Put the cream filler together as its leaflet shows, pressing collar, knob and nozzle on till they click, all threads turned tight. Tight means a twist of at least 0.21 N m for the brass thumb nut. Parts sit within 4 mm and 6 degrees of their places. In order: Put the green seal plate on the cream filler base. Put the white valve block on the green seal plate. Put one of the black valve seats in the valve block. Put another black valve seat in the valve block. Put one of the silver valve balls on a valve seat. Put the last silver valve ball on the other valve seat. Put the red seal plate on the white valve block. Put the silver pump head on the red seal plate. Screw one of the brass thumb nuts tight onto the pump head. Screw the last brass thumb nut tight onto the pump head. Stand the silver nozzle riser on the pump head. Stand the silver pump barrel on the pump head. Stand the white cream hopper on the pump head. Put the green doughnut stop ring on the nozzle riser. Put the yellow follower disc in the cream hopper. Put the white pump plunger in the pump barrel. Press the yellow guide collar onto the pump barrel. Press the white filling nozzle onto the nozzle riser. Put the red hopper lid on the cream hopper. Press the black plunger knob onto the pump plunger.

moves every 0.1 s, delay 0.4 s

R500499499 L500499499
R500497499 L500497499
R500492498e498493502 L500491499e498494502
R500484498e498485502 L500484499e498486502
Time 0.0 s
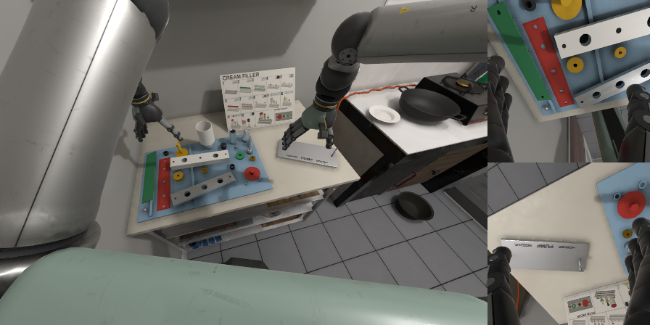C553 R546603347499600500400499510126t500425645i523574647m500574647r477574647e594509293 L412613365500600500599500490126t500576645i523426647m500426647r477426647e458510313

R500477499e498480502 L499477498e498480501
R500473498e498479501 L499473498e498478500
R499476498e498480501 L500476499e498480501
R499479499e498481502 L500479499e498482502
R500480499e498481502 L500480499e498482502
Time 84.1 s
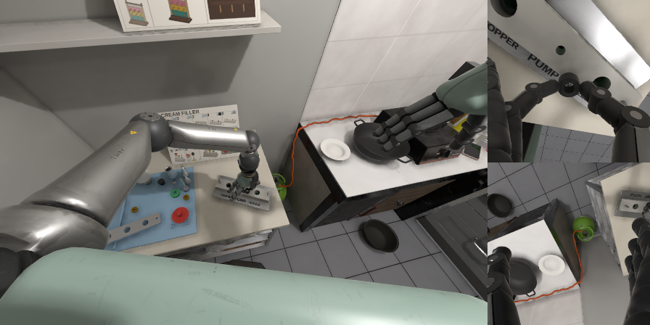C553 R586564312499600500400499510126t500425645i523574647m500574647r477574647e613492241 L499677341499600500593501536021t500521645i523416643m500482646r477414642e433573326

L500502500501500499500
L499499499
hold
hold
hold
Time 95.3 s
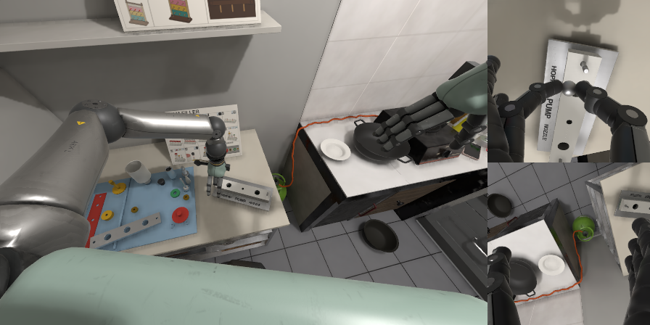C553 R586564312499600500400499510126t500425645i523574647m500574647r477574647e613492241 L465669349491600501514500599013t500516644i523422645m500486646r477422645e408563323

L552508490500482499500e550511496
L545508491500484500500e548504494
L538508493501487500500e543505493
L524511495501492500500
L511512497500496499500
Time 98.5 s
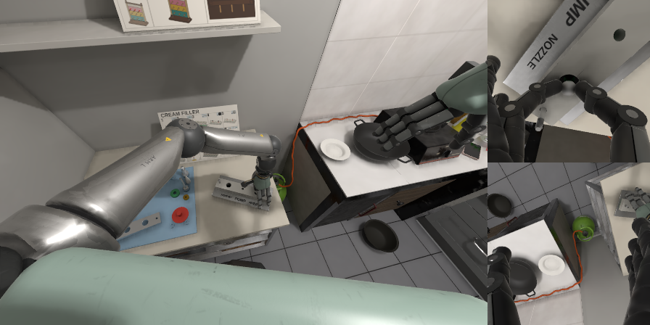C553 R586564312499600500400499510126t500425645i523574647m500574647r477574647e613492242 L509683342492600497462500593012t500516644i523422645m500486646r477422645e454575323

Lt500498500m500503499
Lt500501500m500499500
L499499499
Lt500501500
Lt500501500m500500499
Lt500504500m500497500
Lt500505500m500496500
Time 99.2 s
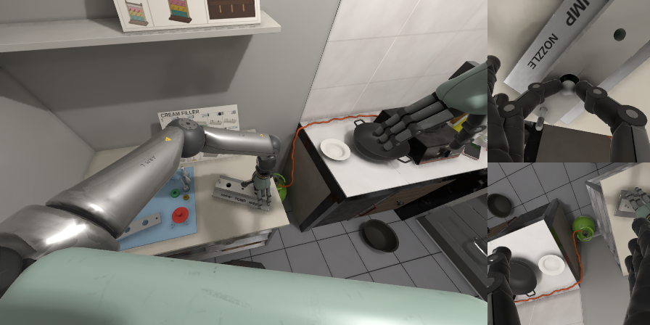C553 R586564312499600500400499510126t500425645i523574647m500574647r477574647e613492242 L509683342492600497462500593015t500516644i523422645m500484646r477422645e454575323

Lt500504500i500498499r500498499
Li500489494m500497500r500489494
Lt500502500i500486492r500486492
Li500486492r500486492
Li500488492r500487491
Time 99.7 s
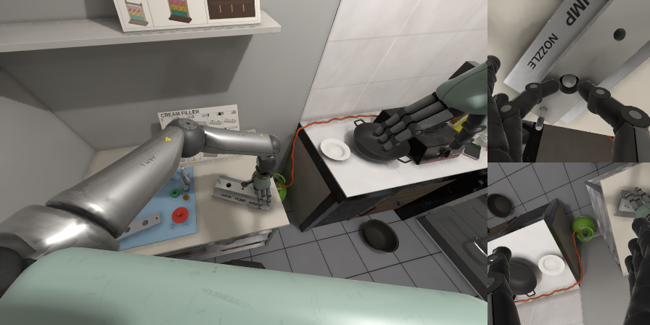C553 R586564312499600500400499510126t500425645i523574647m500574647r477574647e613492242 L509683342492600497462500593020t500520644i523422645m500482646r477422645e454575323

Li500490492r500489492
L499498499i500493494
L499494499i500495496r500496496
L499490499t500503500m500497500r500498498
L498488499
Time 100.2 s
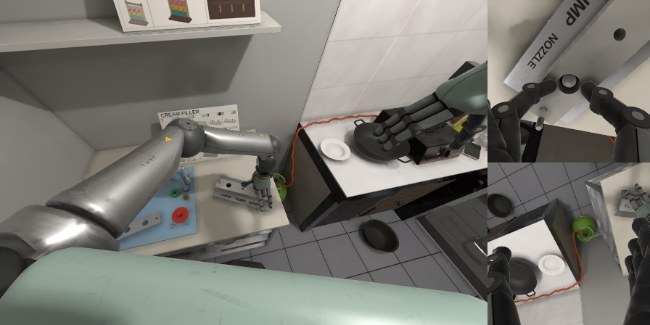C553 R586564312499600500400499510126t500425645i523574647m500574647r477574647e613492242 L509683342492600497462500593026t500523644i523404635m500479646r477404634e454575323

L498489499
L499493499
hold
hold
B500500501
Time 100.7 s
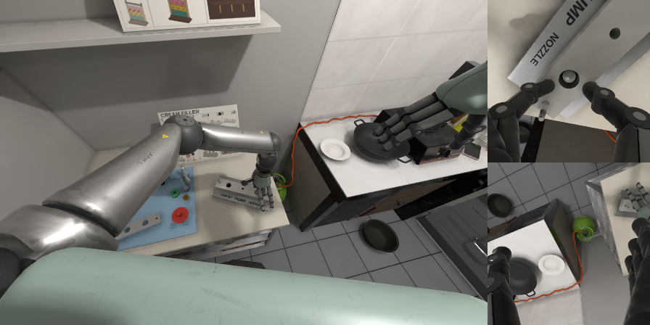C553 R586564312499600500400499510126t500425645i523574647m500574647r477574647e613492242 L509679342492600497462500593031t500525644i523397629m500477646r477398629e453573324

B500499510
B501496526
B502494543
B502492555
B502491561
B502491561
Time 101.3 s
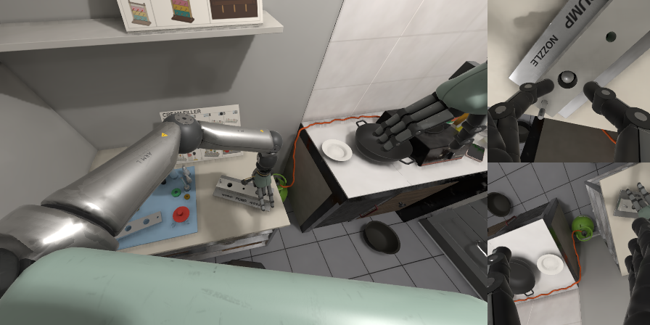C553 R586564312499600501400499510126t500425645i523574647m500574647r477574647e612492240 L509678342492600497462500593032t500525644i523397629m500476646r477398629e454572325

B502493556
B502494546
B501496529
hold
hold
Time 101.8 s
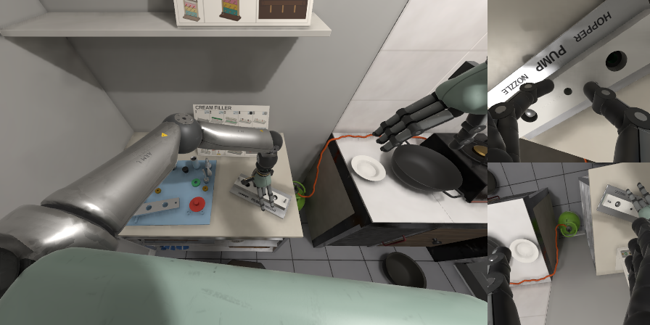C553 R586564312499600500400499510126t500425645i523574647m500574647r477574647e612492238 L509678341492600497462500593032t500525644i523397629m500476646r477398629e455572324

hold
hold
hold
L497499500
L490499499500496500500
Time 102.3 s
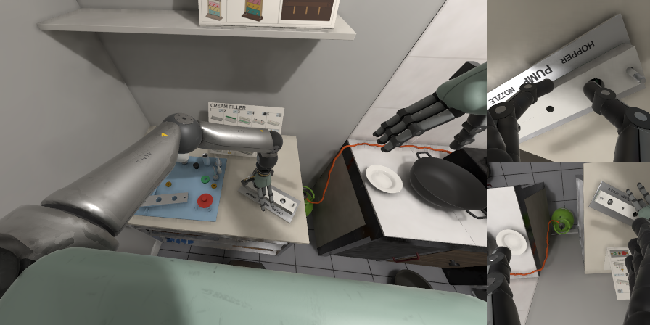C553 R586564312499600500400499510126t500425645i523574647m500574647r477574647e613492241 L509678341492600497462500593032t500525644i523397629m500476646r477398629e453572324

L480499498500491499500
L467499497501486499500
L455499496501480499500
L449500496501478498500
L446500497501477499500
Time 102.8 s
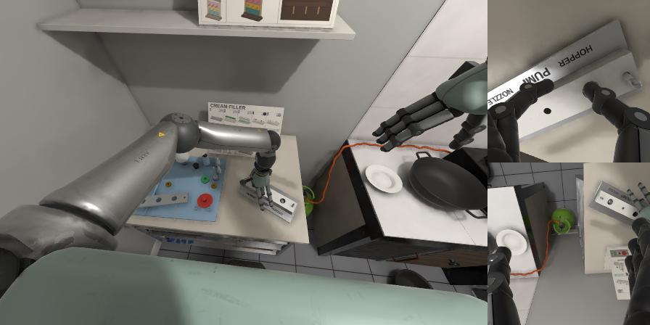C553 R586564312499600500400499510126t500425645i523574647m500574647r477574647e612492241 L506678342492600496458500591032t500525644i523397629m500476646r477398629e451572324

L446500496500476499500
L448499496500476499500
L447499497501476499500e448497487
L448500496501477499500
L447500496501476500500
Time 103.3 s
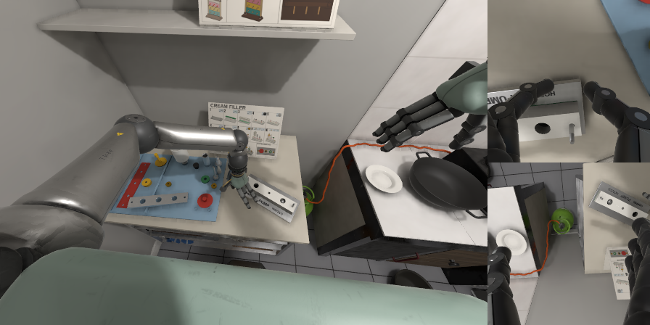C553 R586564312499600500400499510126t500425645i523574647m500574647r477574647e613492241 L482678340496600496427499568032t500525644i523397629m500476646r477398629e424574325

L447500496501476500500
L447500497502476500500
L448499497502477500500
L448499496501477500500e463491473
L448500496501476500500
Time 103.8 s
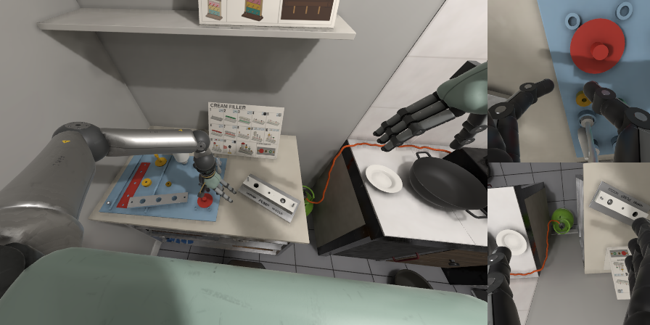C553 R587564312499600500400499510126t500425645i523574647m500574647r477574647e613492241 L453678339499600497404500528032t500525644i523397629m500476646r477398629e396573316

L447499497501476500500
L449499497502477500500
L447499497502476501500
L449500496501476501500
L448500497501476501500
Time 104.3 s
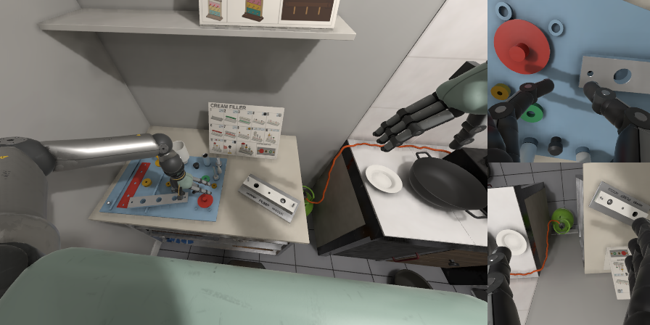C553 R587564312499600500400499510126t500425645i523574647m500574647r477574647e613492242 L424678337500600499402500482032t500525644i523397629m500476646r477398629e374570301

L448500497502476501500
L449499496502477501500
L448499496501476501500
L448499497501476501500
L448499497501476501500e494493489
